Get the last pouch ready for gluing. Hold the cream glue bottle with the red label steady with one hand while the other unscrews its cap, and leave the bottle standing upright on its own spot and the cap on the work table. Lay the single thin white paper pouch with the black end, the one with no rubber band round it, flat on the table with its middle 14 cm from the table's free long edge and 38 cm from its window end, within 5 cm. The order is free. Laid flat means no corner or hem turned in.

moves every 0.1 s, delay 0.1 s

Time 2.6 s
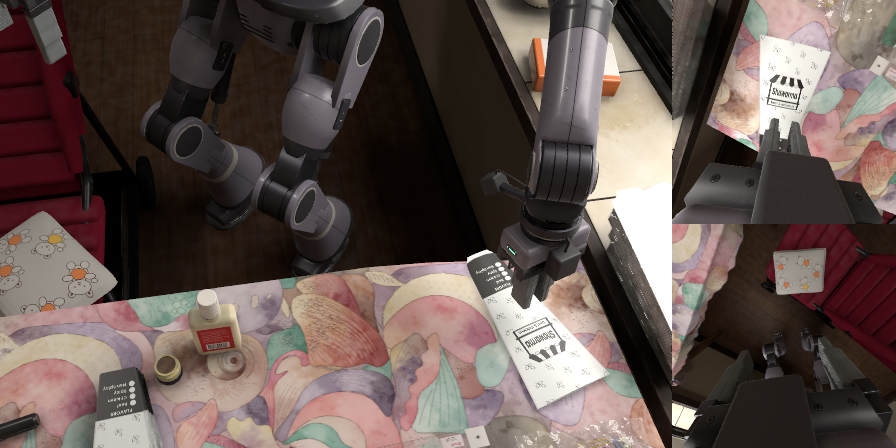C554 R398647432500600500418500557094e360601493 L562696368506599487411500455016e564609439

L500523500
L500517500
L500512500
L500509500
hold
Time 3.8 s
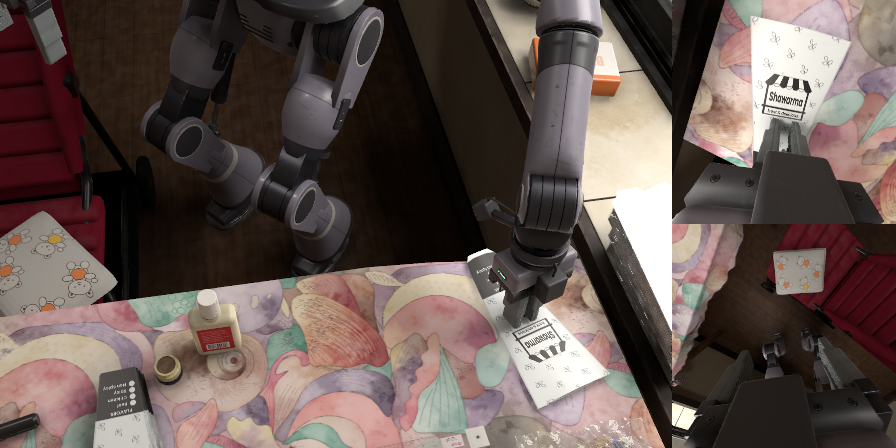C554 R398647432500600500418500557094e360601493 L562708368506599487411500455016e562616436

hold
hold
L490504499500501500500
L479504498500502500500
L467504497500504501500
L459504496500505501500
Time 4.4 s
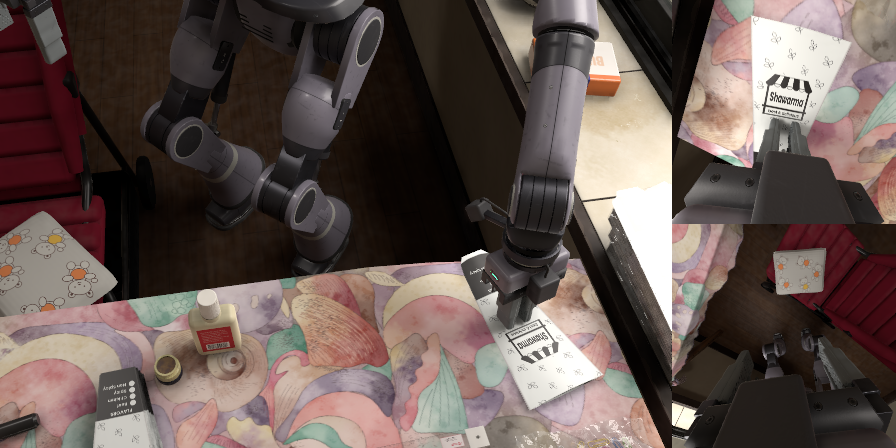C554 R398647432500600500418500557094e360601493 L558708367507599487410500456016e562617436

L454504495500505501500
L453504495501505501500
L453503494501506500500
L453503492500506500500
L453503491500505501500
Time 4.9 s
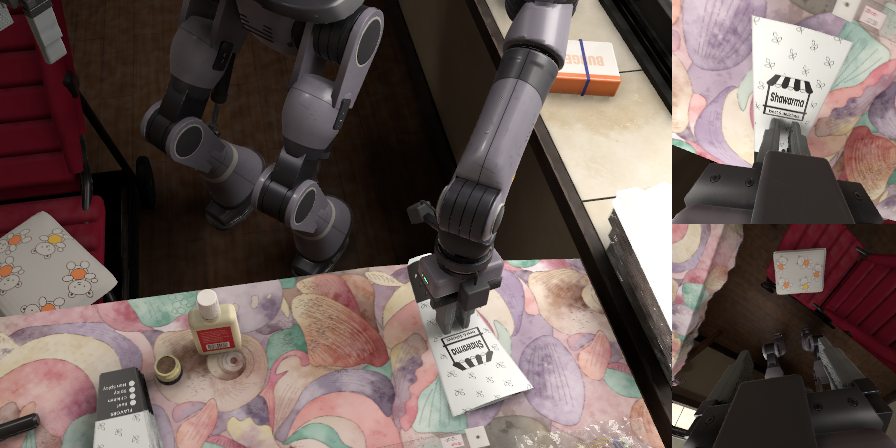C554 R398647432500600500418500557094e360601493 L536708364506599487406501465016e558624432

L454503490500505501500
L455503489500506501500
L455503488499506501500
L455502488499505500500
L458502489500505500500
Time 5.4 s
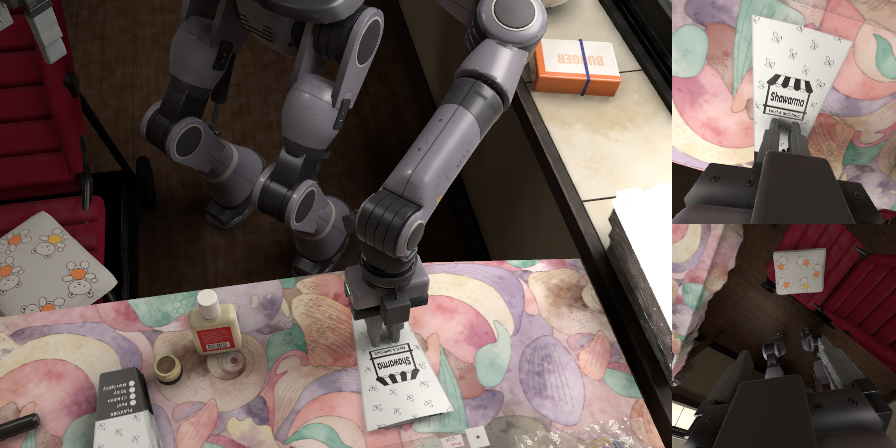C554 R398647432500600500418500557094e360601493 L513708359504599487403500475017e547635425

L467502491500504500500
L477500494500503500523
L487490497
L494477500500503501500
L494463505500517501500
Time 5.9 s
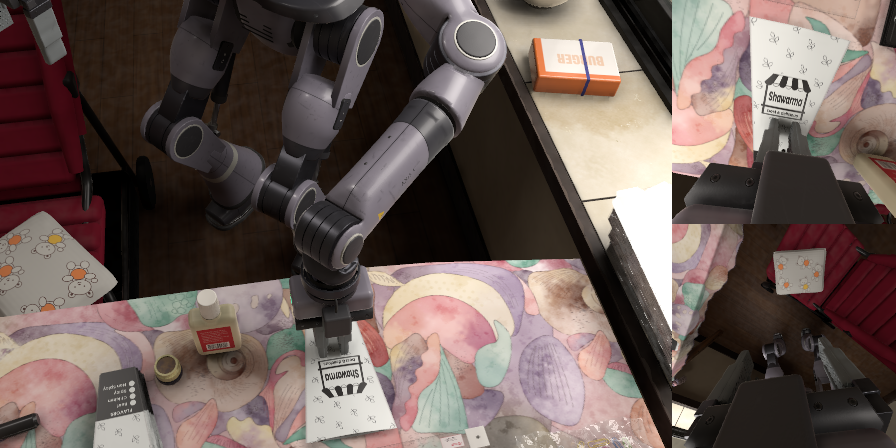C554 R398647432500600500418500557094e360601493 L497707355503599487402501481031e536640420

L492455509502533500500
L488451511503541499500
L485450512503544499500e502480495
L481454510503546498500e493485492
L474460506503547498500e481493488
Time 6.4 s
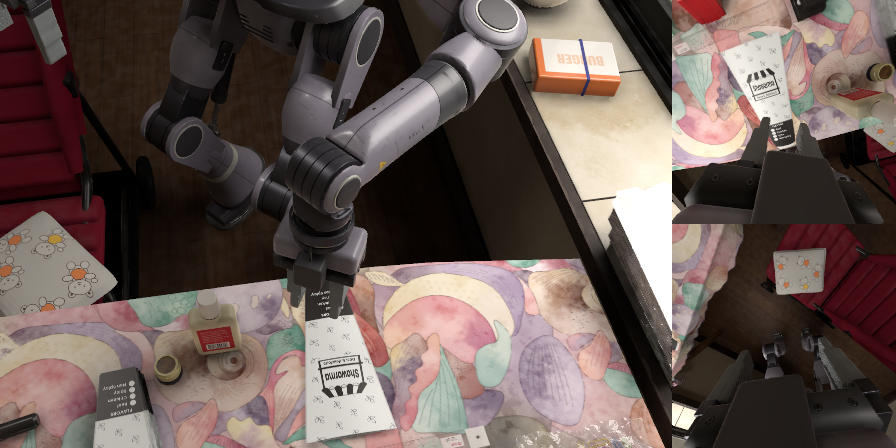C554 R398647432500600500418500557094e360601493 L492683359496600491407500538039e540631419

L464468501503548497500e467495483
L459476496502547496500
L453483492501546496500
L453489491501542497500
L461493492500533498500
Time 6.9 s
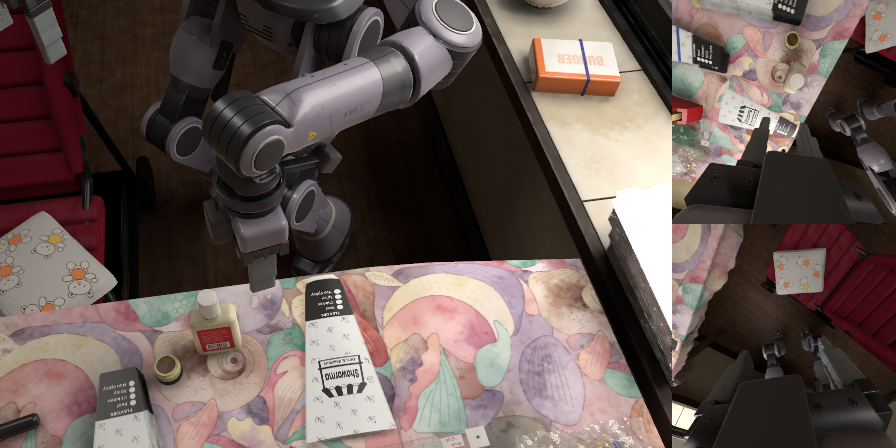C554 R398647432500600500418500557094e360600493 L472667359497600499470500595039e522627411

L474496494499523498500
L487498496499512499500
hold
hold
hold
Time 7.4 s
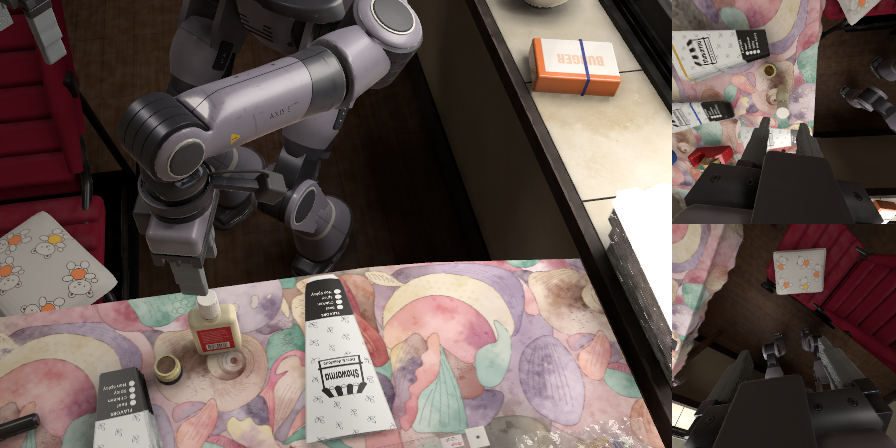C554 R398647432500600500418500557094e360601493 L460665356500600500507500600039e508624408

L500500500500500500500
L500502500
L500512499
L501524499
L501531499
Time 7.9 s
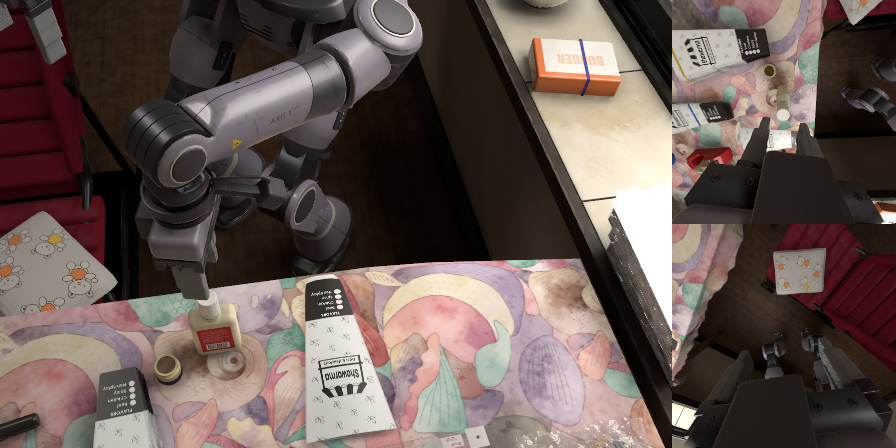C554 R398647432500600500418500557094e360601493 L460668356500600500507500600039e508625408

L500532499
L499528500
L500523500
L501512500
L500504500
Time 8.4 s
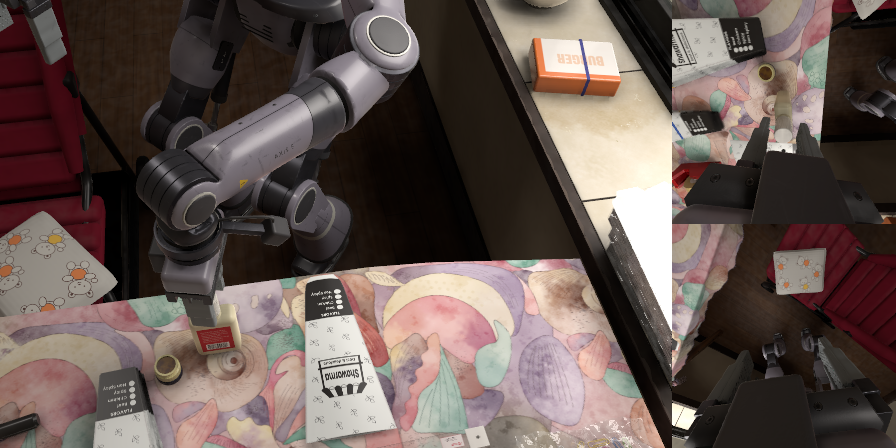C554 R398647432500600500418500557094e360601493 L460683356500600500507500600039e508631410

hold
L500500500500500500461
hold
hold
hold
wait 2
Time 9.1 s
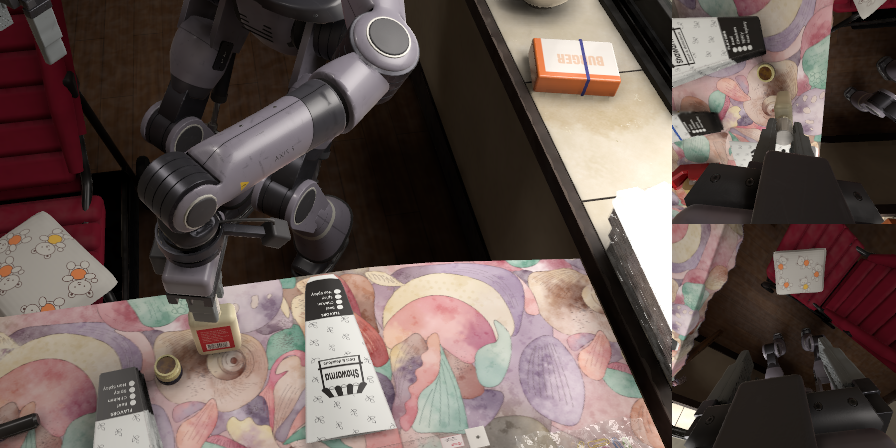C554 R398647432500600500418500557094e360601493 L460683356500600500507500600023e508632410

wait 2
R506504498495495500500 L500492500500509500500
R513509495489490500500 L500484501499520500500
R519514493483485500500 L499477503499530500500e505487497
R524516492479481500500 L499476507500536500500
R526517491477480499500 L499477512500539500500
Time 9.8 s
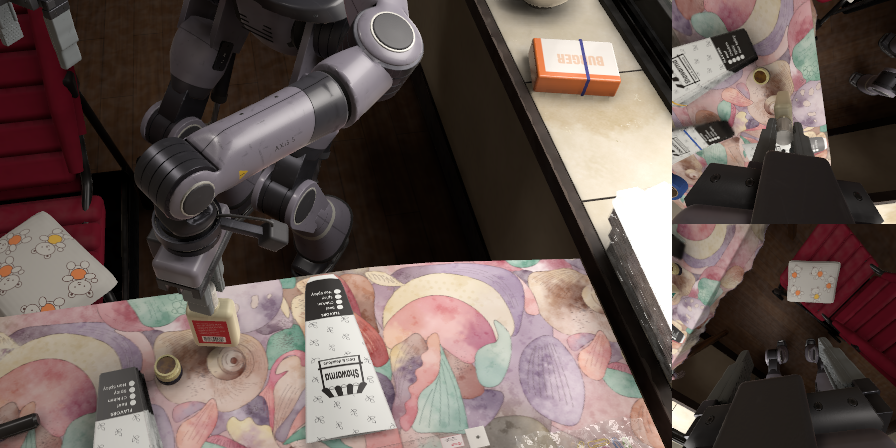C554 R403650430501599485411508544094e357603495 L460678356500600500533500594023e509629409

R527517491477479499500 L498481517500539500500
R528517491477479500500 L497486522500539500500
R528516491477480500500 L497490526500539500500
R528515492477480499500 L497493529500539500500
R528515493477479499500e493523507 L497493530500539500500
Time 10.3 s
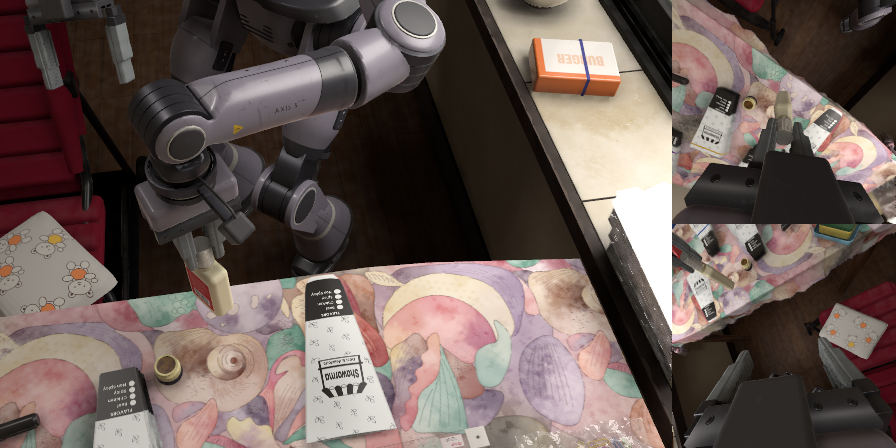C554 R418659425515584448402518501094e352613498 L459669366500600500588500548023e515626409

R529515494477479500500e497525505 L496493530500539500500
R529515494476479500500 L496493531500539500500
R528515493477479499500 L497494531500539500500
R528515492478480499500 L496493531500540500500e507495501
R528516488482484500500 L496494531500539499500
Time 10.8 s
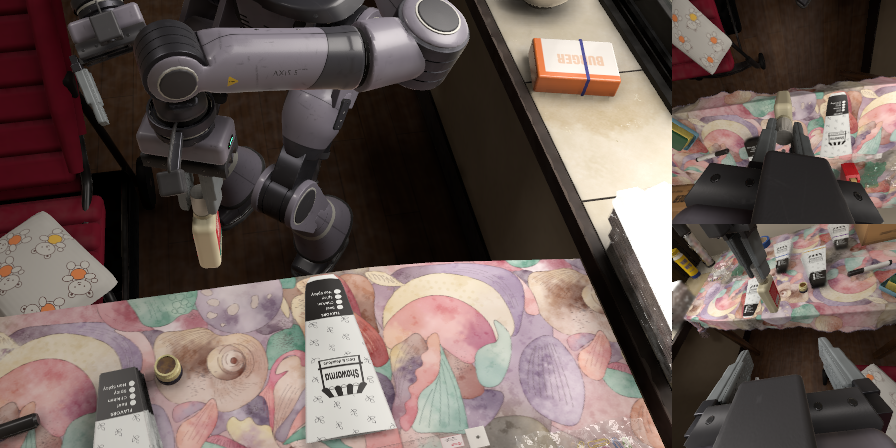C554 R434667422542556428411510456094e350628501 L457665383500600500597500476023e522626411

R526517485487489500500 L496494530500539500500
R521514483493494500500 L497494530500539500500
R514510485 L497493528500536500500
R506505491 L497494523500529500500
L498496516500521500500e500493499
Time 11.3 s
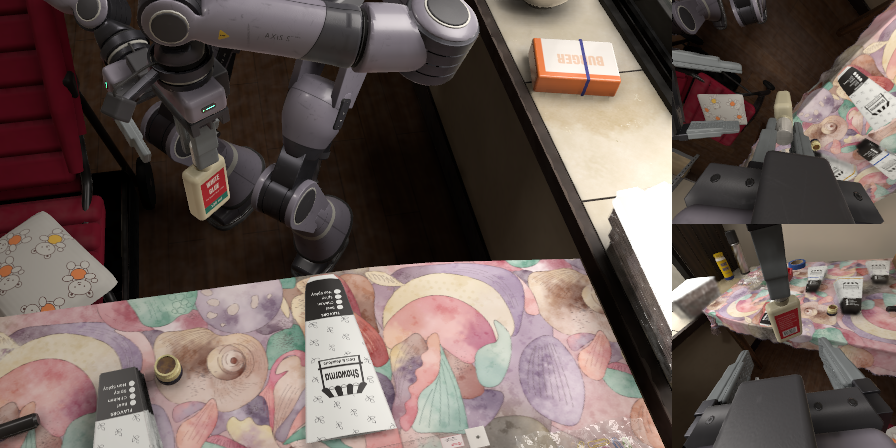C554 R446675415555541427421500439094e359639498 L455662399500600500556500417023e524625411

L499498508500511500500
L500499502
hold
hold
R507504492
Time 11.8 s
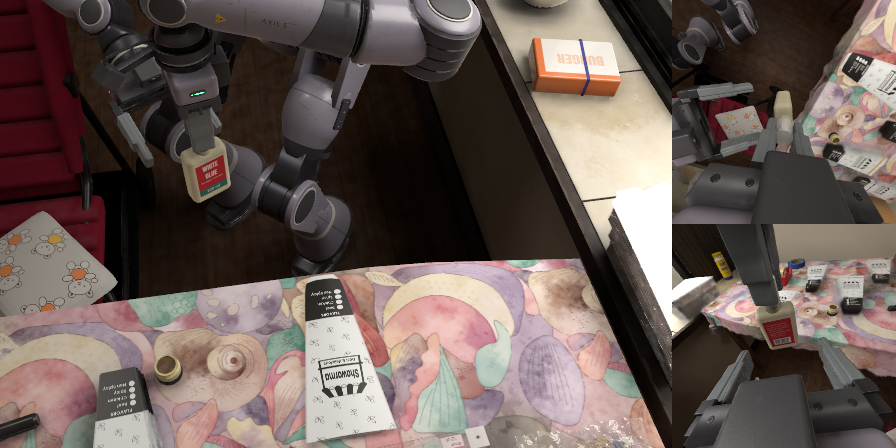C554 R447675414555541427420500440094e360640497 L455661403500600500539500408023e524623411

R514508483
R518511479
R518512479
R516511481
R512509484
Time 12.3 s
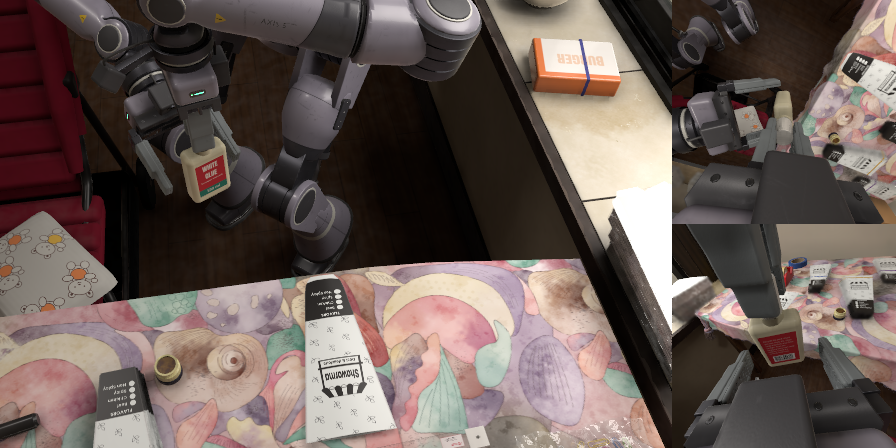C554 R455680405555541427420500440094e370641492 L454661403500600500539500408023e524623411

R506505491
hold
hold
R500500501500500500460
R500500500500500500460
R500500500500501500460
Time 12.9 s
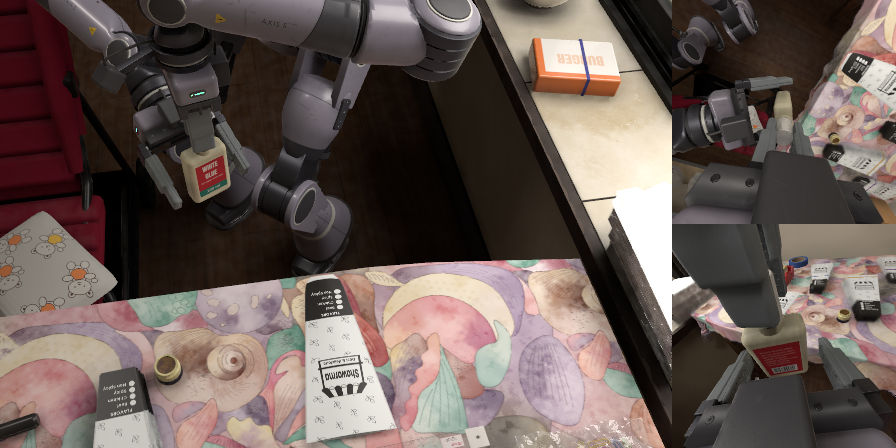C554 R457682401555541427420500440094e375642490 L455661403500600500539500408023e524623411

R500499500500500500460e500497499
R500499500500500500460e500496499
R500499500500500500490e500498500
R500500500500500500490
R500500500500500500490
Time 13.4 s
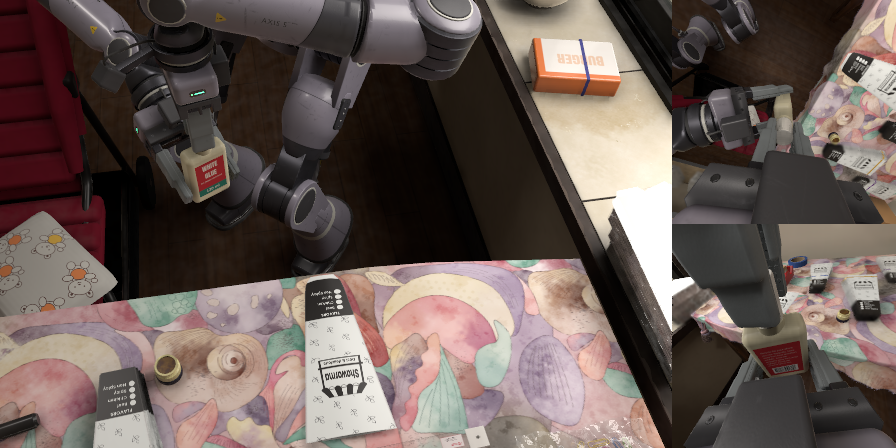C554 R457682401555541427420500440062e375641489 L454661403499600500539500408023e524623411

hold
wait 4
L500500500501489500500
L500500500501476500500
L500500500500466500500
L499500501500460500500
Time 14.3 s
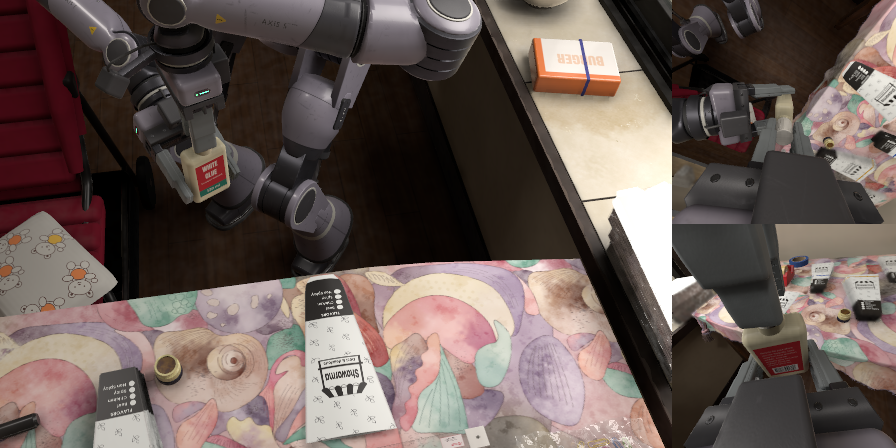C554 R457682401555541428421500439062e375641489 L455661403500600500554501416023e524623411

L499500500500453500500
L500500500501448500500
R500500499500501500500 L500500500501446500500
L500500500500447500500
L500500501500448499500
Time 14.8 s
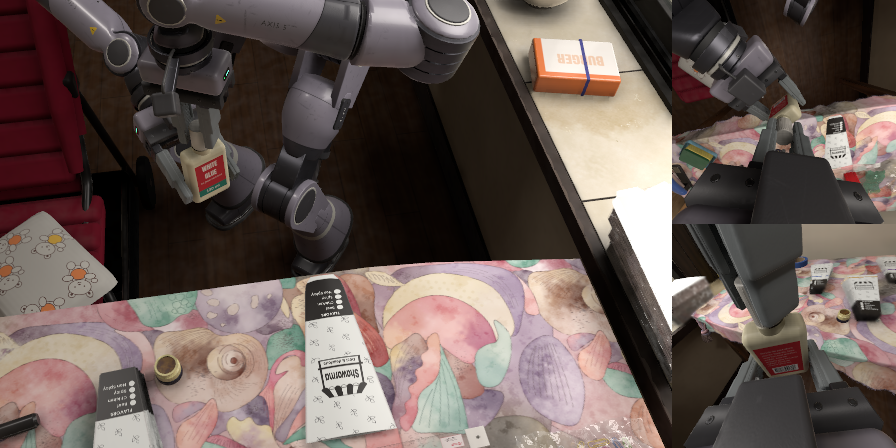C554 R457682401555540427420500440062e375642490 L454661403499600500599501487023e524624411

L500499501501447500500e499500500
L500500500501448500500
L500500500501449500500e500494499
R500499500 L500500500501448499500e502491499
L500499500501447499500
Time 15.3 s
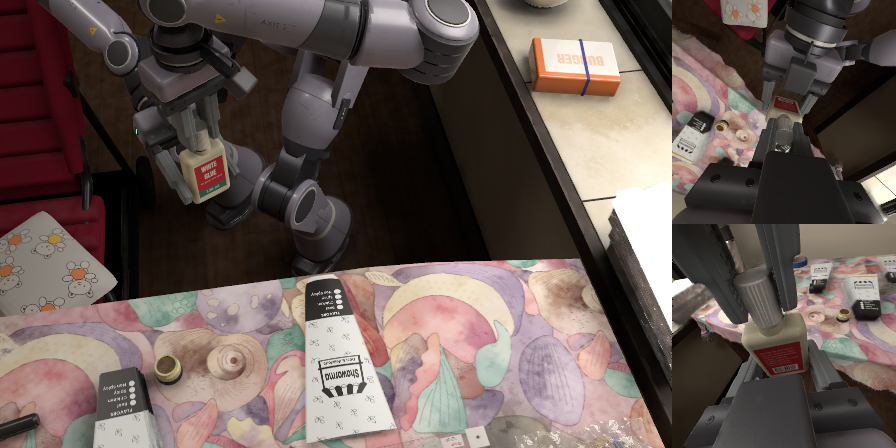C554 R457682401555540427420501440062e375642490 L454661403499600500567501574023e524624411

L500500500501447499500
L500501500501448499500
L500500500501447499500e499499499
L500500500501448500500
L500500500501448500500
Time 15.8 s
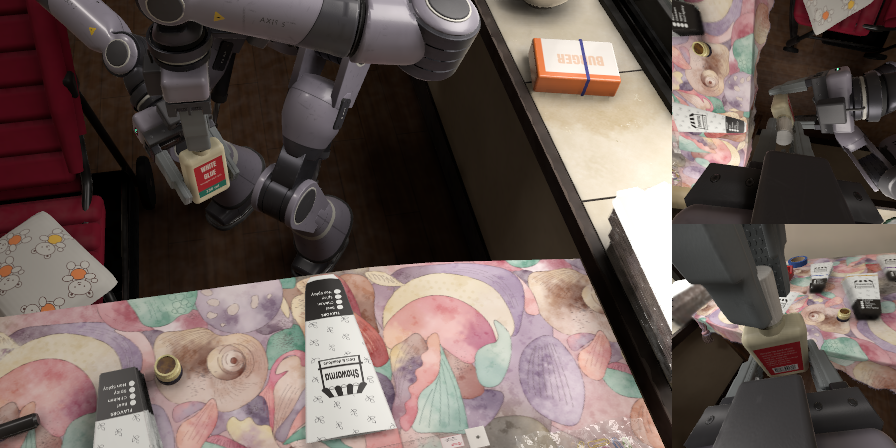C554 R457682401555541427420501440062e375641490 L454660403500600499474501597023e524623411

L501500500502448500500
L500500500502448500500
L500500500501448499500
L500500500501448499500e498498499
L500500500501447500500
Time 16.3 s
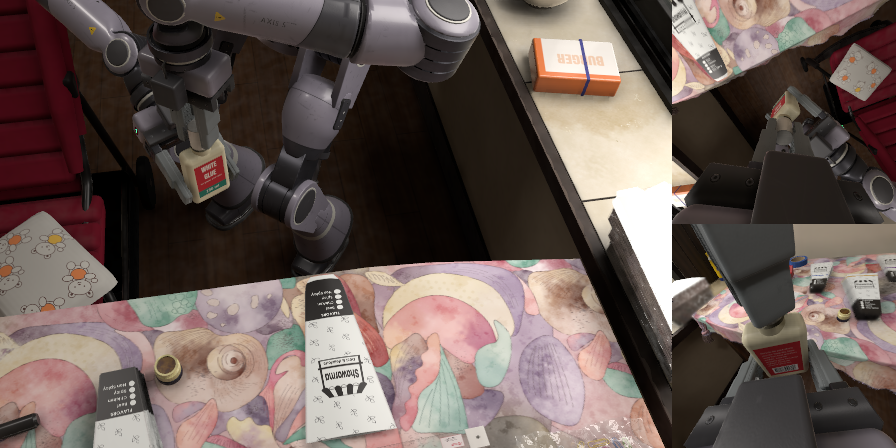C554 R457682401555541427420501440062e375641489 L454660403500600499406500534023e524624411

L501500500501448500500
L501500500501448500500
L500500500501448500500
L500500500501448500500
L500500500501447500500
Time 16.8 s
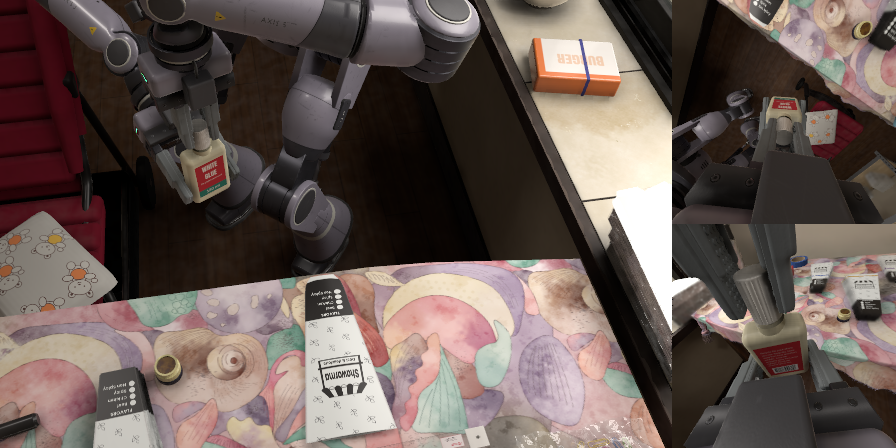C554 R457682401555541427420501440062e375641489 L454660403499600500420499441023e524624411

L500500500501451500500e500498500
L500498500500469500500
L501495500500489500500
hold
L500498500
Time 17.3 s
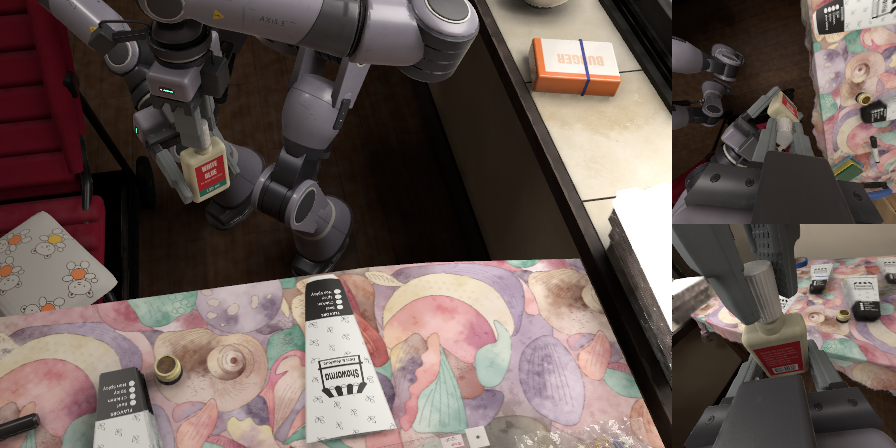C554 R457682401555541427420500440062e375641490 L454659403500600500474500403023e524623411

hold
hold
L500489500e500493499
L501478499500501500500e499483498
L504474495500504500500e503480499
L509480488500509500500e507483501
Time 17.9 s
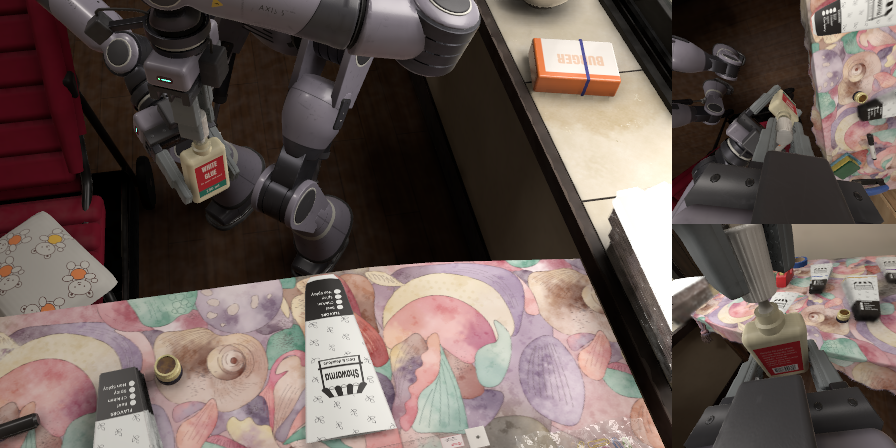C554 R457682401555541427420500440062e375641490 L455654403500600500474500404023e523620410

L517494475500519500500e512490503
L525508464500528500500e518498506
L529517458499533500500
L529522458499536500500
L524532465499537499500
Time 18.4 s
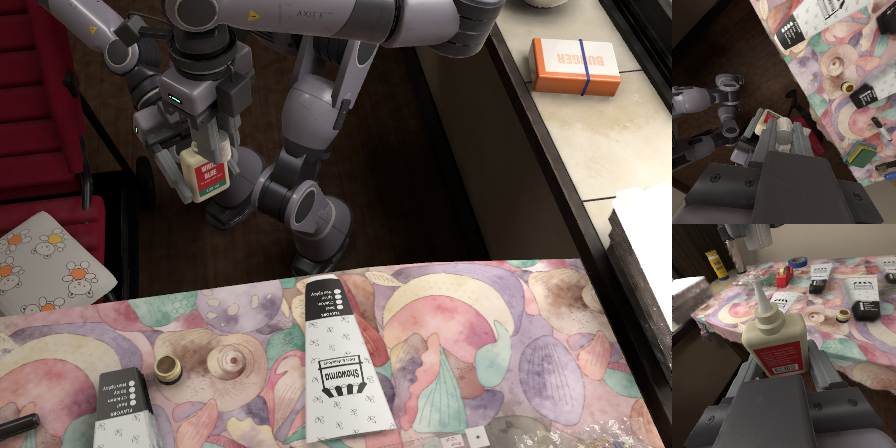C554 R457681401555541427420500440062e375641489 L465653388499600501438500421023e531616412

L520541471499538499500
L514548479499537500500
L509552486499535500500
L506554491499534500500
L505555492499534500500
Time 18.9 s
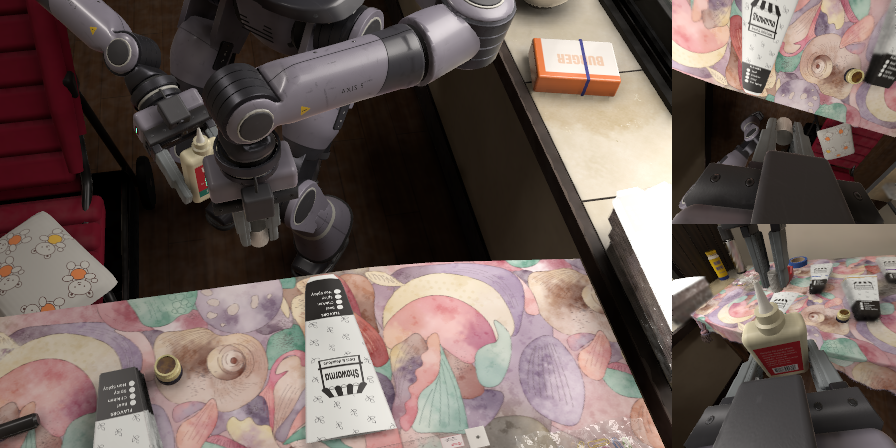C554 R457682401555541427420500440062e375641489 L475675374500600501403500477023e534623414

L504551493499530501500
L503545494499525501500
L502535497499514500500
L501528499500505500500
L500519500
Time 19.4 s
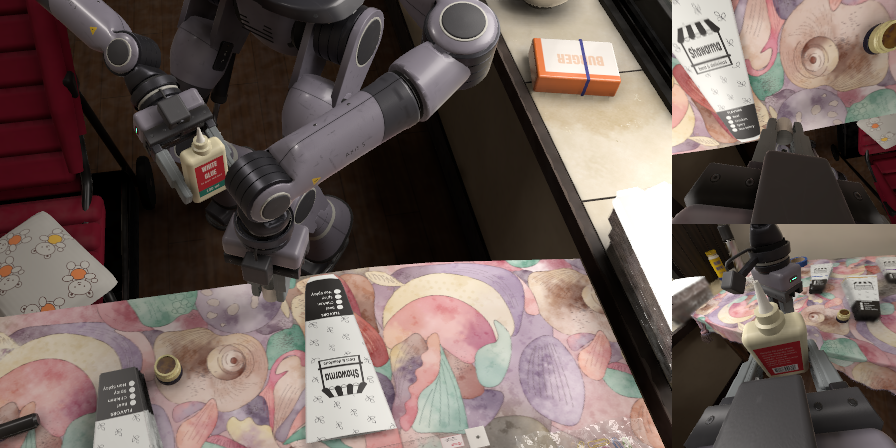C554 R457682401555541427420500440062e375641489 L477701371500600500403500525023e532631415

L500512500
hold
L500501500
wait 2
L500501500500500500521
hold
R500500500
hold
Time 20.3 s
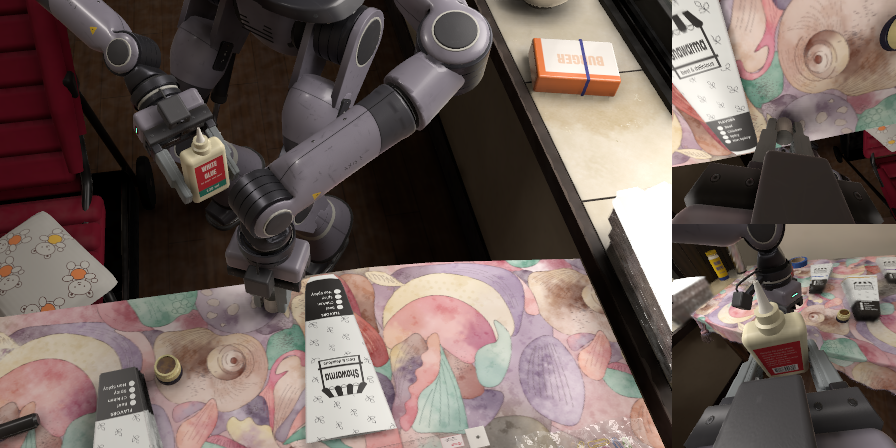C554 R457682401555541427420500440062e375641490 L477707371500600500403500526023e531633415

hold
hold
L499494500
L500483500
L499469501500504500534
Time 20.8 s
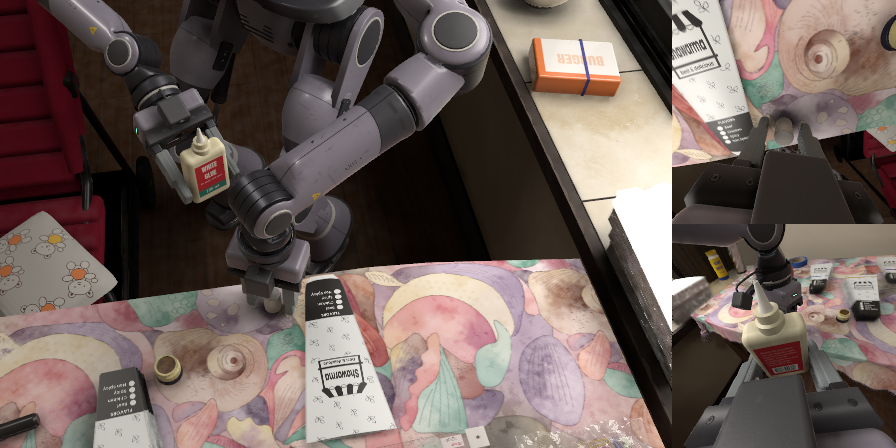C554 R457682401555541427420500440062e375641490 L477706371500600500403500526044e531633415

L498459503500511500500
L496455506500522500500e505481498
L494454510499534500500
L492454512499541499500
L492456513500543499500
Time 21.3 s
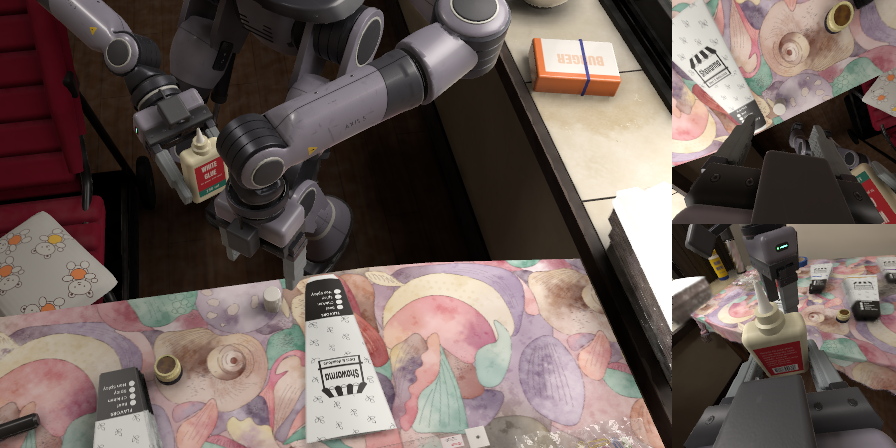C554 R457682401555541427420500440062e375641490 L475685374499600500417500555078e535625415

L491457512500543499500
L491458514500544500500
L489463517500544500500
L486468520500544499500
L483475523500544499500e490489495
